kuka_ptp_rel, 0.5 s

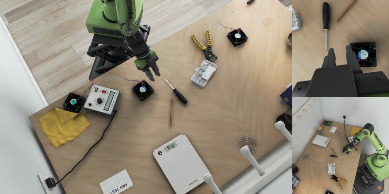R joints 54 35 -10 132 -21 -15 -29, 279 -318 96, 43 -28 -86, -54 -84 0, 28. Torso joints 158. Camera 388 -874 1148, -11 39 -92, 98 20 -3

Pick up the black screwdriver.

PTP_REL {A1 -15.40, A2 8.59, A3 1.04, A4 3.46, A5 11.68, A6 -23.12, A7 23.92}
